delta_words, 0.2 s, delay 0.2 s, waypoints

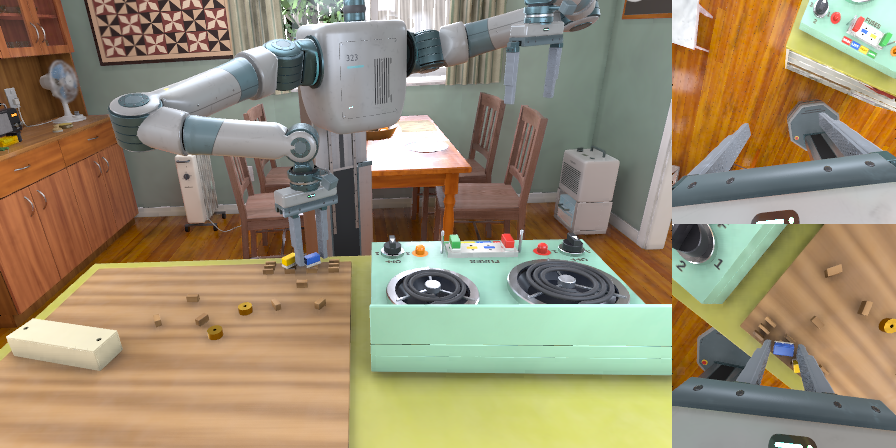R -81 465 890, 0 100 0, -85 0 -53, 49. L 475 178 1143, 0 100 0, -88 0 -47, 128. Base. Camera 507, -2 40 92, 100 5 0

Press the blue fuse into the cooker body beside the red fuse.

R right 0 ccw 1 close 40 L right 0 tipaway 0 B500500500
